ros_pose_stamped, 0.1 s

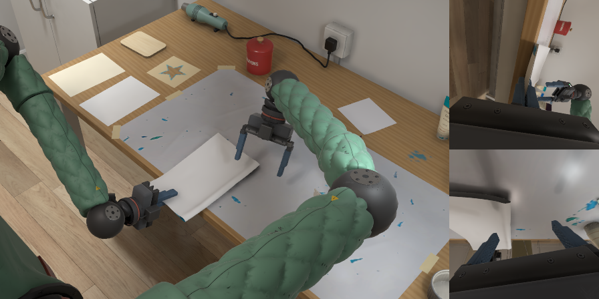R 788 110 67, -49 -11 -87, 32 -94 -6, 110. L 587 232 5, 94 0 -34, 34 0 94, 2. Camera 36 -527 1070, 50 51 -70, 71 -70 0
right_pose: {position: {x: 0.7883, y: 0.1098, z: 0.0671}, orientation: {x: 0.952, y: 0.166, z: -0.258, w: 0.015}}
right_gripper: {position: 0.1097}
left_pose: {position: {x: 0.5865, y: 0.2316, z: 0.0055}, orientation: {x: 0.578, y: 0.579, z: 0.406, w: 0.408}}
left_gripper: {position: 0.0019}

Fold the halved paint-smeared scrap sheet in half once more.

right_pose: {position: {x: 0.7985, y: 0.1029, z: 0.0668}, orientation: {x: 0.949, y: 0.096, z: -0.299, w: 0.022}}
left_pose: {position: {x: 0.5868, y: 0.2316, z: 0.0049}, orientation: {x: 0.579, y: 0.579, z: 0.406, w: 0.407}}
left_gripper: {position: 0.0000}
